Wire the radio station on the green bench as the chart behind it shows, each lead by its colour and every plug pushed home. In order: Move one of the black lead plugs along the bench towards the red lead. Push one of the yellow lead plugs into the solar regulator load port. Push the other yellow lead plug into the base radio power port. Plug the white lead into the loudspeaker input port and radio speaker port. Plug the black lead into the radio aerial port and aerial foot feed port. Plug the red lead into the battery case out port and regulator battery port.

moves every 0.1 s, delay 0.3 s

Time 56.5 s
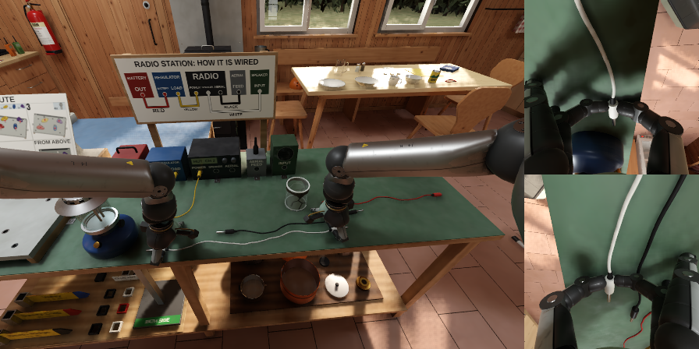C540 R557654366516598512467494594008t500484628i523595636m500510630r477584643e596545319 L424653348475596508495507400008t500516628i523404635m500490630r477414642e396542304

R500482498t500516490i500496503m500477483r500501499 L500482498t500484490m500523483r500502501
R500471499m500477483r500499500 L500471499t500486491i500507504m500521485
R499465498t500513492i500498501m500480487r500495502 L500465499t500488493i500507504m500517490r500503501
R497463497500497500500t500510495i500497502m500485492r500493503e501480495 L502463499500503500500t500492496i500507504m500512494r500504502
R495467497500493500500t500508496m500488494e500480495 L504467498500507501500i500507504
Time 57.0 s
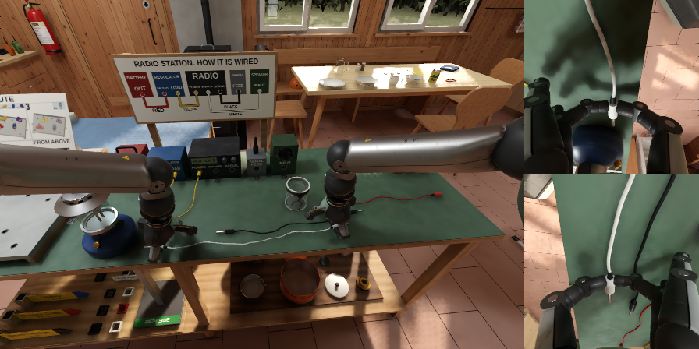C540 R557649365516598511467494594007t500485628i523590639m500509630r477583643e597543318 L424648347475596508495507400007t500515628i523410639m500490630r477418644e395540302

R492472496501487499500i500498501 L506473498501513501500r500503501
R490478495502482499500i500500499r500499500 L508479498501519501500r500501500
R488480494503479499500 L509481498501522501500e497485492
R488481493502480499500t500509495i500498501m500487492r500501500 L509481498501522500500t500491495m500513493e496486491
R488480493502480499500t500511494i500494503m500484490 L509481498501522500500t500489494m500516491e495488491
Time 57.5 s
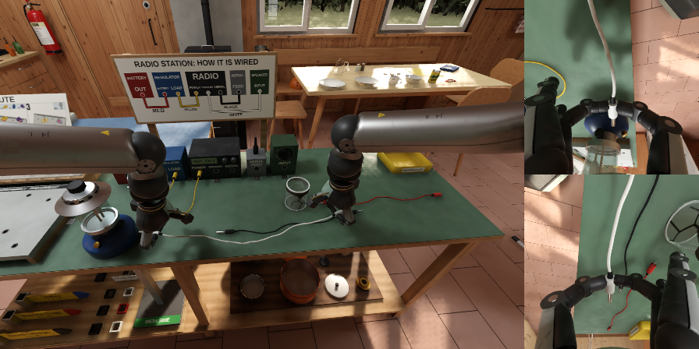C540 R555632364515598515454493588007t500485629i523587642m500510631r477577645e598533315 L426631347475596513480508402007t500515629i523419644m500490630r477423646e393530298

R488480494503480499500t500512492i500493504m500482488 L509481498501522501500t500488493m500518489
R487481494503479499500t500512493m500483489 L509481498502522501500t500486491m500520487
R487481494502479499500t500510494i500496502m500485491r500499500 L510482498501522500500t500485490m500522485
R488480494502480500500m500484491 L509481498501522500500t500484489m500524483
R488481493502480500500t500512493m500482489 L509481498501522501500
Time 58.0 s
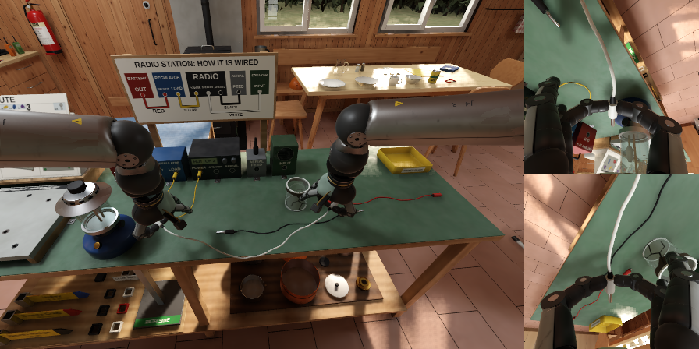C540 R548621361509596525423491563007t500485629i523582644m500510631r477578645e601527311 L431621347482595524441509420007t500514629i523420645m500490630r477422645e390522293

R488481493502480499500t500513491m500479486r500501500e503490492 L509481498501521501500
R488480494503479499500t500515490i500499500m500477484e503490492 L510481498501522500500e493493488
R487480494503479499500t500516489m500476482e505493492 L509481498502522500500e493493488
R488480494502480499500i500499500e505494493 L509481498502522501500e493494489
R488481494502480499500e504495493 L509482498501522501500e493497491
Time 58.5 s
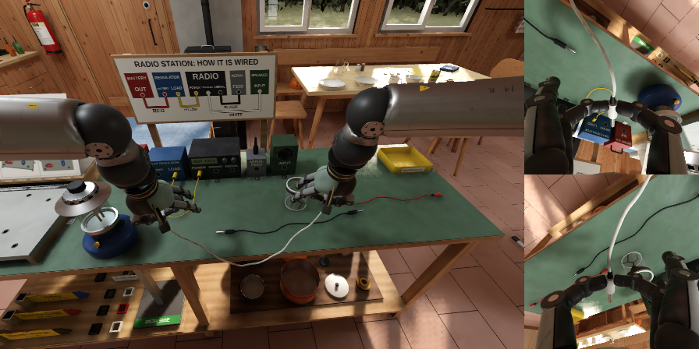C540 R541611359499595530404490528007t500485629i523579645m500509630r477577645e604521306 L437610347493595531413509452007t500514629i523420645m500490630r477422645e385518286

R488481495502480500500e504495493 L509482499501521500500e494497491
R490485496502484500500 L507485499501517500500
R494489496502489500500 L505489499501512500500
R497494497501494500500t500515490m500478484 L503495499500506500500t500485490m500522485
Rt500512493i500498501m500483489r500498501 L501498499t500488492i500501500m500517490r500502501
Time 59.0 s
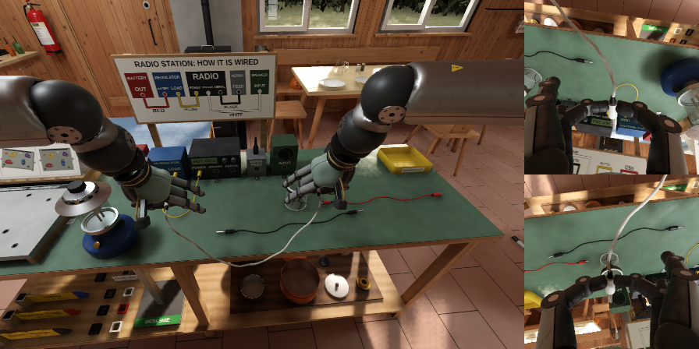C540 R534601356488594532401491489006t500485629i523577645m500509630r477578645e608518302 L442601347505594535401509491007t500514629i523420645m500490630r477422645e381515279

Rt500508495i500497501m500488493r500497501 Lt500492495i500502501m500512494r500503501
Ri500498501m500488494r500498500 Li500501500m500511494r500502501
Ri500501500r500500499 Li500501500
Rm500488493 Lr500499500
hold
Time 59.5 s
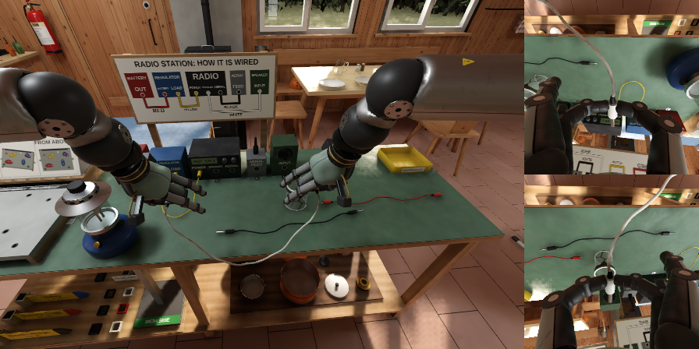C540 R533599356485594532402491481007t500485629i523576646m500510631r477576646e608517301 L443599346508594534400509499007t500514629i523421645m500490631r477424646e380515278

B505498500
B515493500
B527487500
B538483500
B543481500
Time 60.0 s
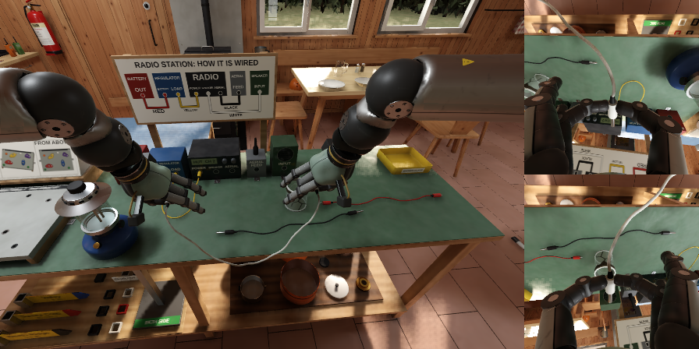C539 R533598356485593532402491482007t500485629i523577646m500510631r477576645e609517301 L443598347508594535400509499007t500514629i523422645m500489631r477423646e380515278

B542481500
B536484501
B526489501
B514494500
hold
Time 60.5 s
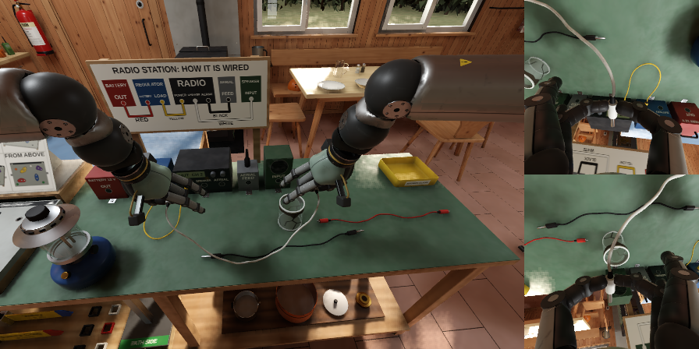C540 R532599355485594531402491482007t500485629i523577646m500510631r477576645e607517297 L443599346508594533400509499007t500514629i523422645m500489631r477423646e379515274

hold
hold
hold
hold
hold
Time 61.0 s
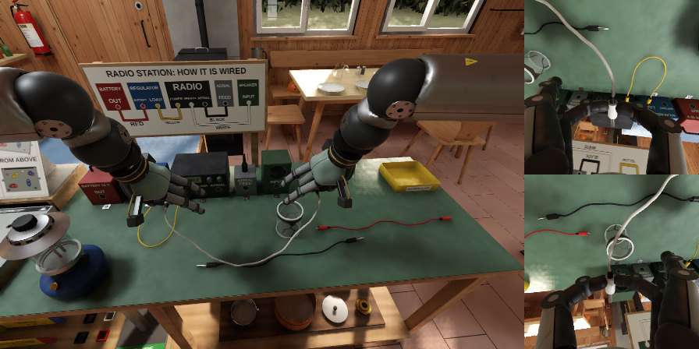C540 R533598355485593532402491482007t500485629i523577646m500510631r477576645e609517301 L443598346508594534400509499007t500514629i523422645m500489631r477423646e380515278

hold
hold
L500499498
hold
R500500500
